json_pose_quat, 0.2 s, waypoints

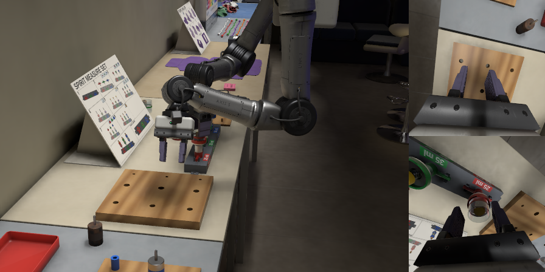R 297 122 121, -1 0 -100, -65 76 0, 56. L 312 446 160, -1 44 -90, 100 3 0, 37. Base. Camera 57 1659 701, 13 -92 -36, -99 -15 2
{"right": {"position": [0.297, 0.122, 0.121], "rotation": [0.004, 0.344, -0.939, 0.000], "gripper": 0.056}, "left": {"position": [0.312, 0.446, 0.160], "rotation": [0.160, -0.678, -0.700, -0.157], "gripper": 0.037}, "base": [0.000, 0.000, 0.000]}

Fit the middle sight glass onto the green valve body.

{"right": {"position": [0.314, 0.092, 0.145], "rotation": [0.001, 0.327, -0.945, -0.003], "gripper": 0.063}, "left": {"position": [0.313, 0.446, 0.160]}}
